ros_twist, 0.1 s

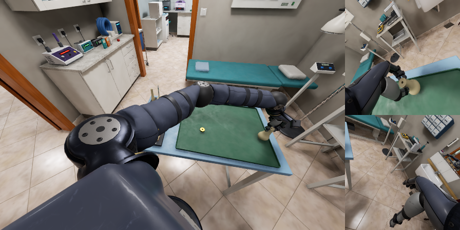R 384 -493 285, 0 0 -100, 99 -17 0, 96, tips 15 -12 123, 21 106 124, 4 106 125, -13 107 122, -28 104 102. L 723 7 95, 0 0 -100, -86 51 0, 21, tips 16 -28 124, 24 -65 125, 6 -65 126, -9 -40 59, -20 -38 56. Base. Head 51 48. Camera 101 61 590, 43 52 -74, 77 -63 0

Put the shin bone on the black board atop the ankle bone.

right_twist: {linear: {x: 0.000, y: 0.000, z: 0.000}, angular: {x: 0.00, y: 0.00, z: 0.00}}
right_gripper: {position: 0.096}
right_thumb: {thumb_x: 0.000, thumb_y: 0.000, thumb_z: 0.000}
right_index: {index_x: 0.000, index_y: 0.000, index_z: 0.000}
right_middle: {middle_x: 0.000, middle_y: 0.000, middle_z: 0.000}
right_ring: {ring_x: 0.000, ring_y: 0.000, ring_z: 0.000}
right_little: {little_x: 0.000, little_y: 0.000, little_z: 0.000}
left_twist: {linear: {x: -0.021, y: 0.043, z: 0.049}, angular: {x: 0.01, y: 0.00, z: 0.13}}
left_gripper: {position: 0.007}
left_thumb: {thumb_x: 0.000, thumb_y: 0.000, thumb_z: 0.000}
left_index: {index_x: 0.000, index_y: 0.000, index_z: 0.000}
left_middle: {middle_x: 0.000, middle_y: 0.000, middle_z: 0.000}
left_ring: {ring_x: 0.000, ring_y: 0.000, ring_z: 0.000}
left_little: {little_x: 0.000, little_y: 0.000, little_z: 0.000}
cmd_vel: {linear: {x: 0.000, y: 0.000}, angular: {z: 0.00}}
head: {pan: 0.00, tilt: 0.00}
